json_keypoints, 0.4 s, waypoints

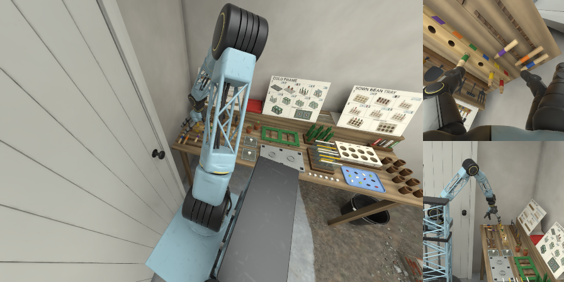R 407 -528 164, 13 -21 -97, 64 76 -8, 121, tips 0 -73 176, 30 125 157, 0 71 178, -30 124 157. Base. Head -63 49. Camera -25 133 873, 30 -59 -75, -89 -45 0
{"arm": {"points": [391.8, -502.0, 279.9, 362.4, -581.6, 169.6, 452.5, -473.7, 157.8], "thumb": [0.0, -73.4, 176.3], "index": [30.3, 124.8, 156.8], "middle": [0.0, 71.0, 178.4], "ring": [-30.3, 124.4, 157.0]}, "base": [0.0, 0.0, 0.000], "head": [-1.100, 0.851]}

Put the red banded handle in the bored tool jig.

{"arm": {"points": [417.3, -507.1, 274.2, 420.1, -584.9, 158.8, 428.7, -444.2, 150.6], "thumb": [0.0, -73.1, 176.2], "index": [30.3, 125.0, 156.6], "middle": [0.0, 70.8, 178.3], "ring": [-30.3, 124.1, 157.4]}, "head": [-1.098, 0.851]}
